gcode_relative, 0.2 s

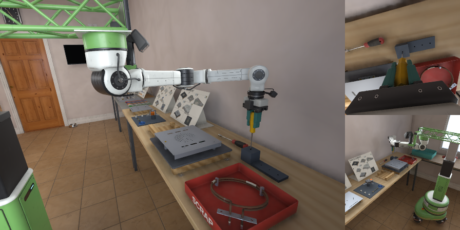R 907 -134 193, 0 0 -100, -2 -100 0, 27. Base. Camera 291 -669 479, 36 89 -29, 92 -39 -5

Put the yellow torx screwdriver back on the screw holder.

G91 G1 X0.1 Y0.2 Z-9.9 A0.0 B0.0 C0.0 S0.0
